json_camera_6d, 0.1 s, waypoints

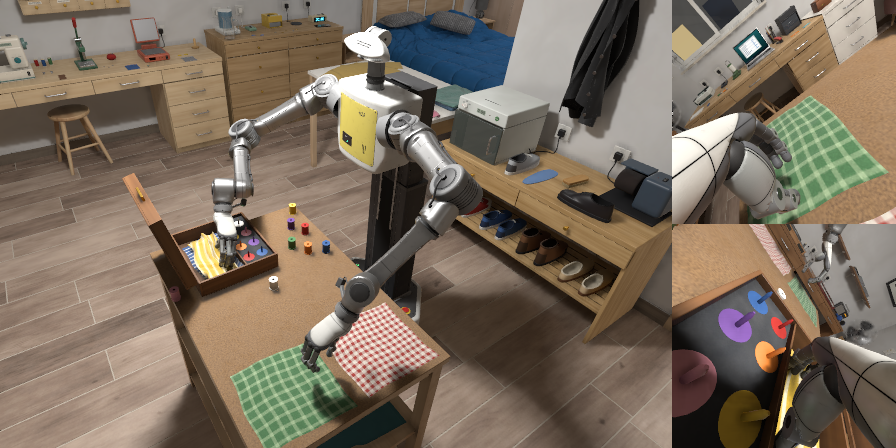R -397 108 1570, -31 87 39, 46 49 -74, 104, tips 9 -10 133, 25 112 135, 7 112 135, -12 113 131. L -41 352 1176, -4 81 58, 83 -30 47, 36, tips 14 -25 134, 25 -77 135, 7 -77 136, -12 -78 131. Base. Camera 1054, 2 -81 -59
{"right": {"position": [-0.397, 0.108, 1.570], "rotation": [0.834, 0.047, 0.551, 0.461, 0.492, -0.739], "gripper": 0.104, "thumb": [0.009, -0.010, 0.133], "index": [0.025, 0.112, 0.135], "middle": [0.007, 0.112, 0.135], "ring": [-0.012, 0.113, 0.131]}, "left": {"position": [-0.041, 0.352, 1.176], "rotation": [-0.553, -0.503, 0.664, 0.832, -0.299, 0.467], "gripper": 0.036, "thumb": [0.014, -0.025, 0.134], "index": [0.025, -0.077, 0.135], "middle": [0.007, -0.077, 0.136], "ring": [-0.012, -0.078, 0.131]}, "base": [0.000, 0.000, 0.000]}

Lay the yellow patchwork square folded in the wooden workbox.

{"right": {"position": [-0.397, 0.111, 1.572], "rotation": [0.833, 0.047, 0.551, 0.461, 0.492, -0.738], "gripper": 0.103, "thumb": [0.009, -0.010, 0.133], "index": [0.025, 0.112, 0.134], "middle": [0.007, 0.113, 0.135], "ring": [-0.011, 0.113, 0.131]}, "left": {"position": [-0.041, 0.351, 1.176], "rotation": [-0.553, -0.503, 0.664, 0.832, -0.299, 0.467], "gripper": 0.036, "thumb": [0.014, -0.025, 0.134], "index": [0.025, -0.077, 0.135], "middle": [0.007, -0.076, 0.136], "ring": [-0.012, -0.077, 0.131]}, "base": [0.000, 0.000, 0.000]}
